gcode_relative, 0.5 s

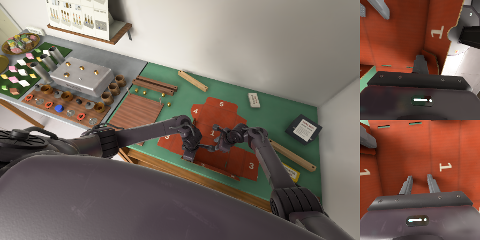R 493 -32 17, 0 35 -94, 100 1 1, 39. L 389 64 29, 0 -7 -100, -100 -1 0, 0. Base. Camera 115 25 841, 47 18 -86, 36 -93 0

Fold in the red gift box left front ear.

T1 G91 G1 X1.4 Y-13.6 Z38.0 A-0.1 B0.3 C0.1 S0.2
T2 G91 G1 X51.5 Y-16.3 Z4.7 A-3.9 B-0.1 C0.1 S30.0
